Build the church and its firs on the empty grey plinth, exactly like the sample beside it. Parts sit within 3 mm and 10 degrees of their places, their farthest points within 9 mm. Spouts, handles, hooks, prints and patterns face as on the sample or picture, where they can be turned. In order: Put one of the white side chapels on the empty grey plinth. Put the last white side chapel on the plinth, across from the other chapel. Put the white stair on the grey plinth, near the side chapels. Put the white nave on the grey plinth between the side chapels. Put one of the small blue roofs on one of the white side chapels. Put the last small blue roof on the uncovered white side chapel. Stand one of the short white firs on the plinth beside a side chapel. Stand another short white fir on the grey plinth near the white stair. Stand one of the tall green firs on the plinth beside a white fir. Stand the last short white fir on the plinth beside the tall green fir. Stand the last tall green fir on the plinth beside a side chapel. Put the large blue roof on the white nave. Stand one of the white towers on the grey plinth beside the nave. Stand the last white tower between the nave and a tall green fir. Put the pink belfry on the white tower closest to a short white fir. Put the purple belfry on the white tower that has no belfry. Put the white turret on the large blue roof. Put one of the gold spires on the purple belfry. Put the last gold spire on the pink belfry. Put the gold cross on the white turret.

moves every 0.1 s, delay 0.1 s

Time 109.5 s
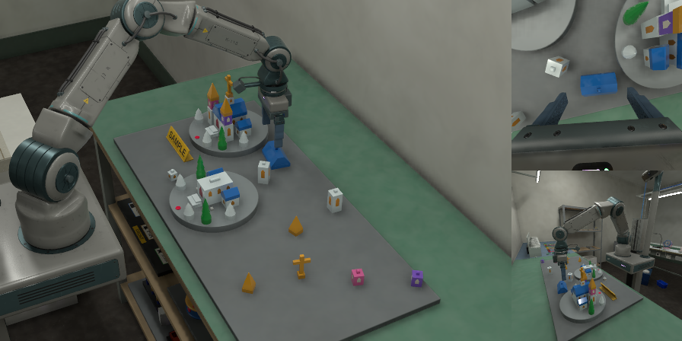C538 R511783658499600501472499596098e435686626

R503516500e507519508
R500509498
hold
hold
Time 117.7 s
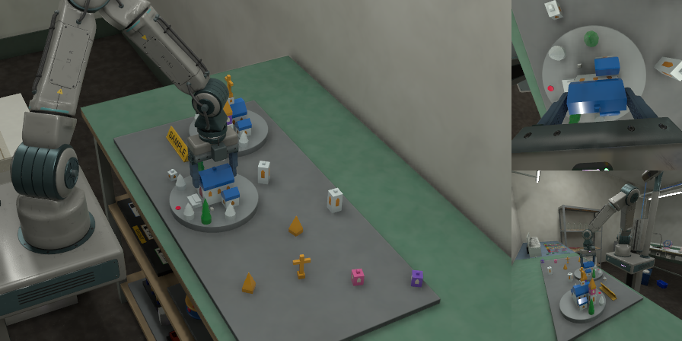C538 R474786616500600502590499544087e411667619

R502473498500500500500
R505470498
R518475497
R532483495500501500460e515513514
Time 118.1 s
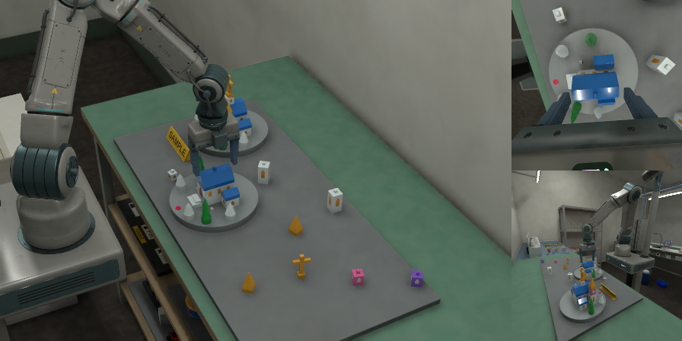C538 R475776616500600502590499544087e406662614

R545493494500501500460
R550500494500501500469
R553504493
R553505493500501500500
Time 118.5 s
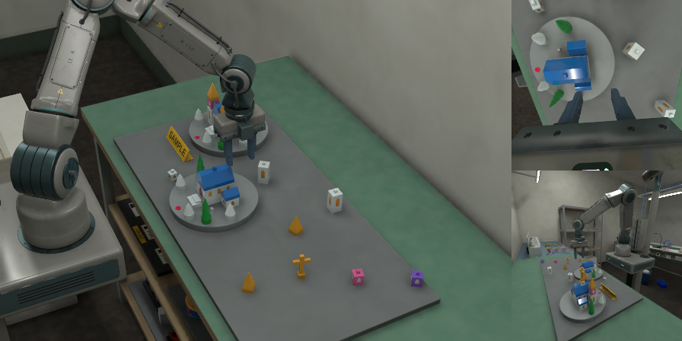C538 R493771614500600501590499543044e417667617

R553505493500501500500
R553505493e541535507
R553505492500501499500
R552506494
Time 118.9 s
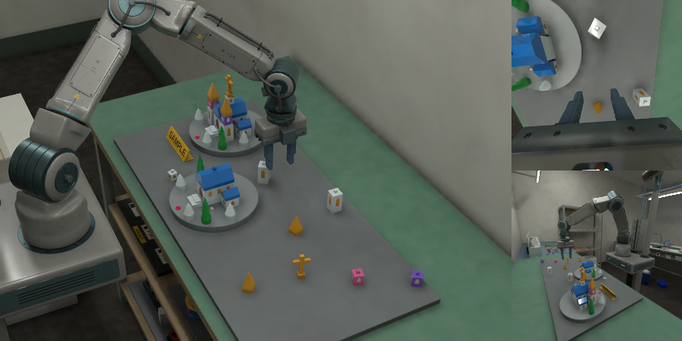C538 R516772612500600501591500542044e436679619

R552507494500501499500
R550511493
R541517494501501500500
R529521496
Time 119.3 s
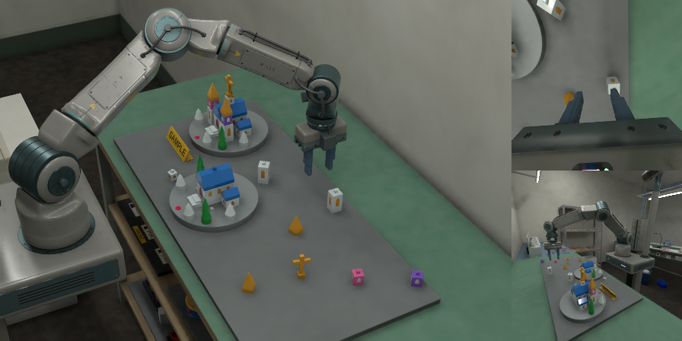C538 R539775609500600500591500541044e454693614

R515521497
R504518499
R500510499500500499500
hold
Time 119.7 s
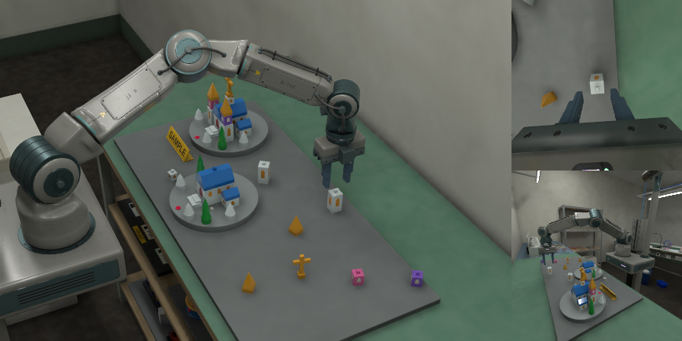C538 R547784609499600501592500540044e462702611

R499501498
hold
R499501499
R499507499
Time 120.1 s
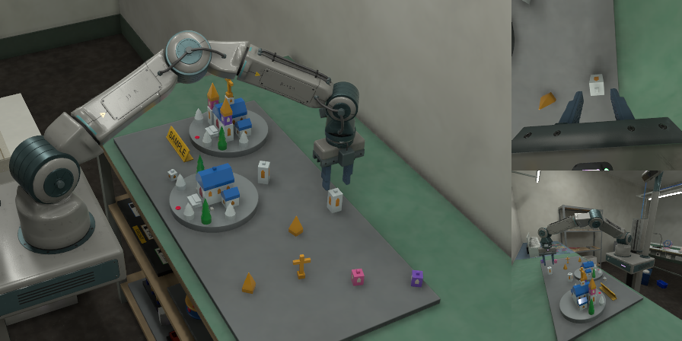C538 R547784609500600501592500540044e462702611

R499514499e501515509
R499521498
R499524499
R500520498
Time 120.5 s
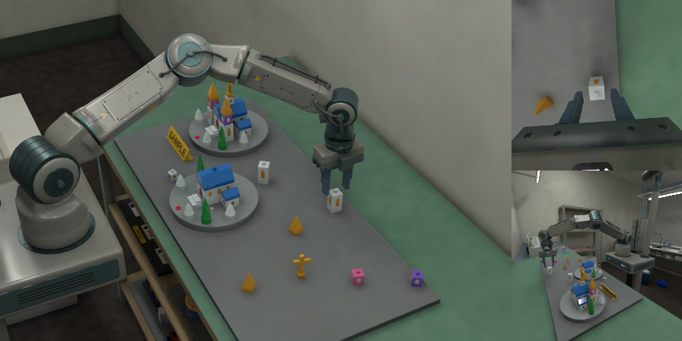C538 R547790609500600501592500540044e463705612

R500514498
R499507499
hold
hold
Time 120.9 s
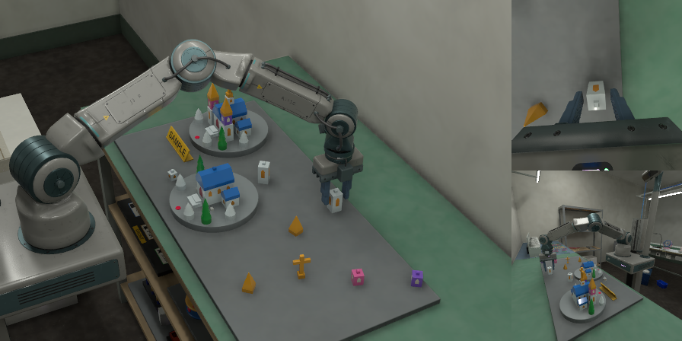C538 R547796609500600501592500540044e464709613

hold
R500500498500501500460
R500500498500501500460
R499501498500500500474
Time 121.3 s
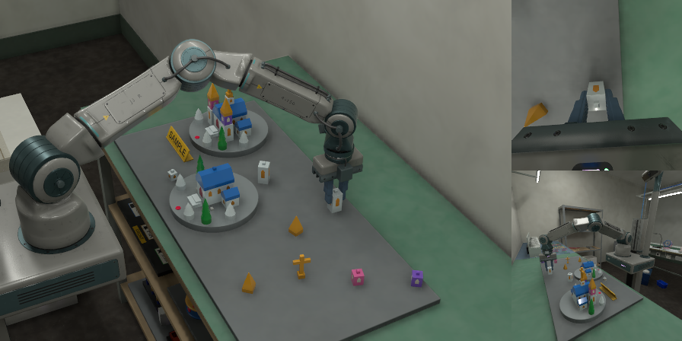C538 R547796609500600501592500539025e464708613

hold
R499499499
R499491499
R497481499
R490470500
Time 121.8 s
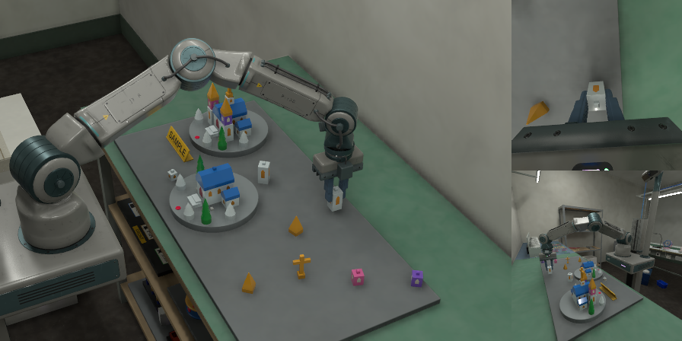C538 R547793609500600501592500540025e464708613

R481464501
R468465503500499500500
R458470505e462469519
R453476506500499500500e458471519
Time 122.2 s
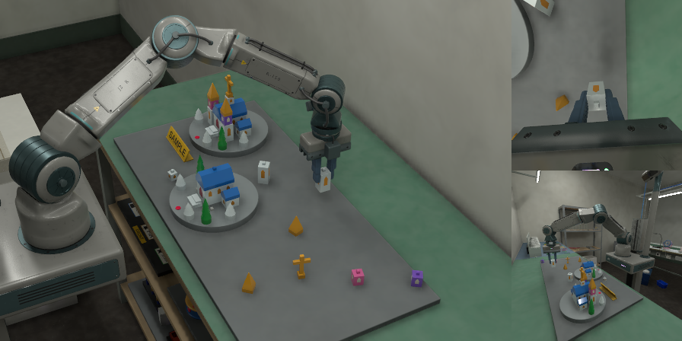C538 R537779610501600501591499540025e455695615

R451481506e457472516
R449485506500499501500e457474513
R448488507
R447489507
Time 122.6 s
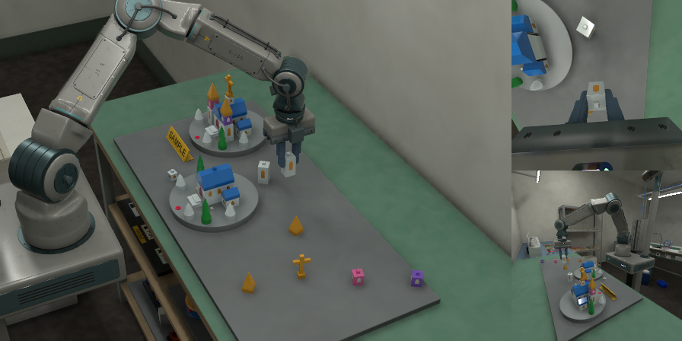C538 R515771614500600501591499542025e437680619

R448489506500499500500
R448489506
R448490507
R447492507499499501500e455486499
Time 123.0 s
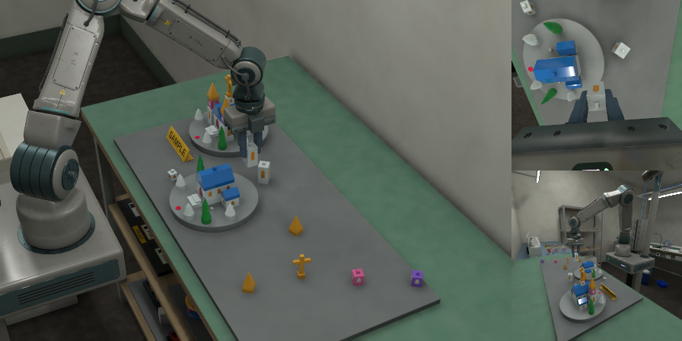C538 R493767617500600501590499543025e417668617

R447495506e456488498
R450502506500499500500e462491496
R455510506
R466521504
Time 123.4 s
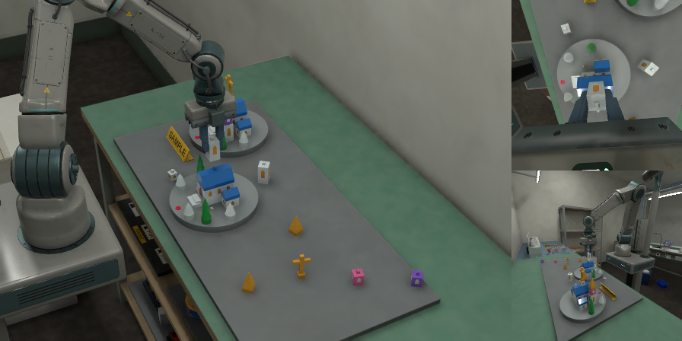C538 R471766620500600501590500544025e399659612

R478529502
R490537500
R497539499
R499532498
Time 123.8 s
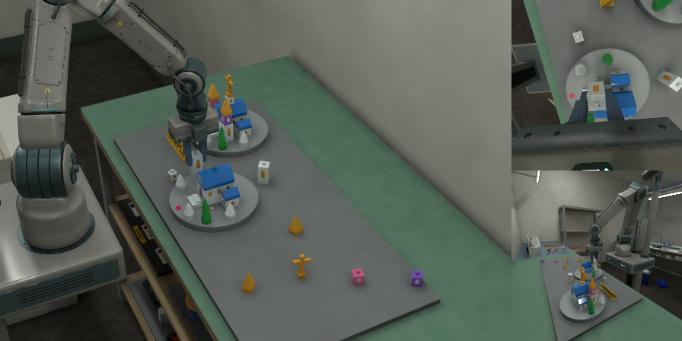C538 R463779622500600500590500544025e396661614

R500521498
R500510498
hold
R499501499
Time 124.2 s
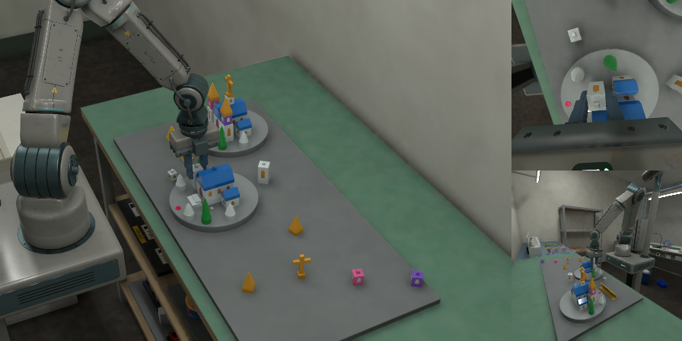C538 R463787622500600501590500544025e402664618

Re496509511
hold
hold
R500503498
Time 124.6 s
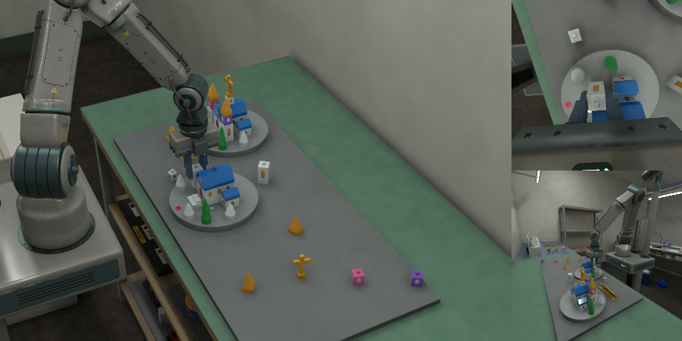C538 R463787622500600501590500544025e401665619

R500506498
R500508498500500501500
R500508499
R500507499
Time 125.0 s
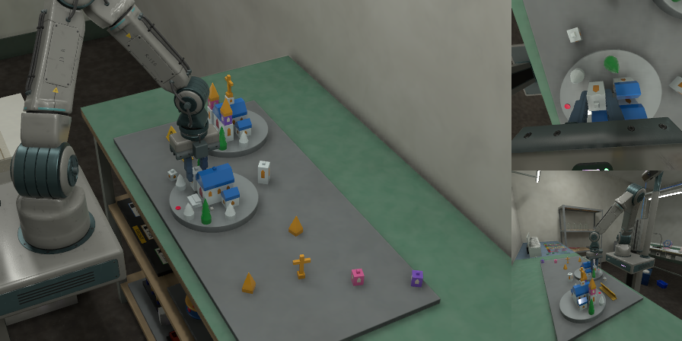C538 R463790622499600500590501544025e403666620

R500507498
R499508498
R499509498
hold
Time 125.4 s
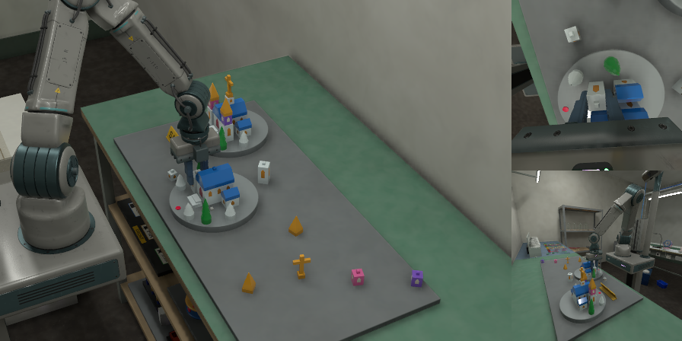C538 R463792622499600501590500544025e404667621

hold
R499504498
R499502498500500500510
R499501498500500500509
hold
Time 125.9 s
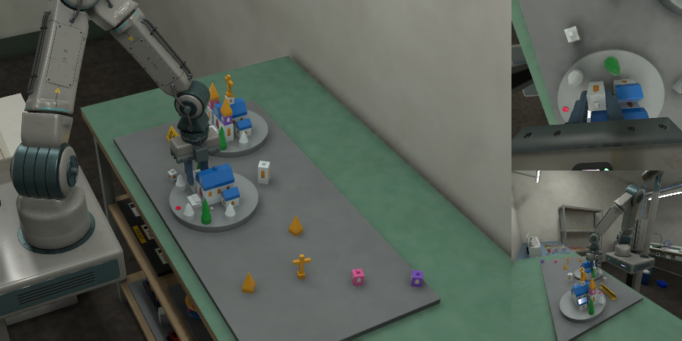C538 R463792622499600501590500544031e404667621

hold
hold
hold
R500491499
R500481499501499500500
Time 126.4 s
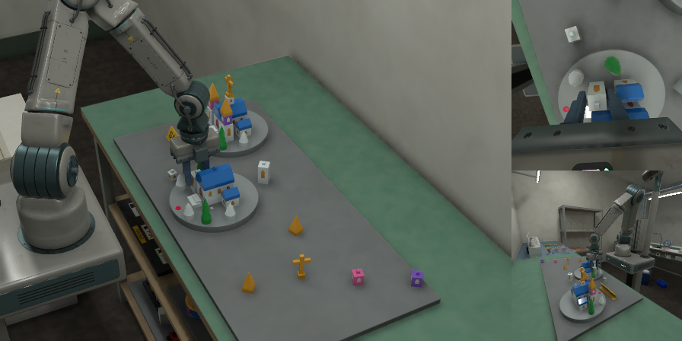C538 R463792622499600500590501544034e404667621

R503471500501496500500
R508467501500492500510
R516472504500487500500
R524481507500483500500e506507508
